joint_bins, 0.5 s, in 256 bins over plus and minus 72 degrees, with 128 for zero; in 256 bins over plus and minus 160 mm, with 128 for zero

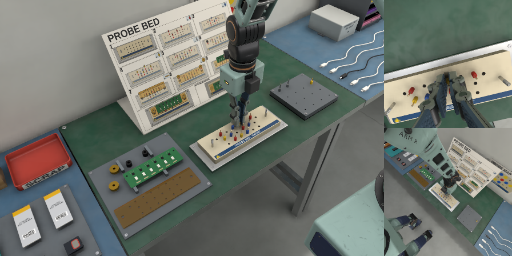R joints -6 44 -8 110 12 26 -13, 485 0 55, 0 0 -100, 6 -100 0, 7. Torso joints 427. Base. Camera -8 411 690, 61 -32 -72, -51 -86 -5

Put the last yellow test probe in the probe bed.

128 122 126 129 128 133 126 22 128 128 128 128
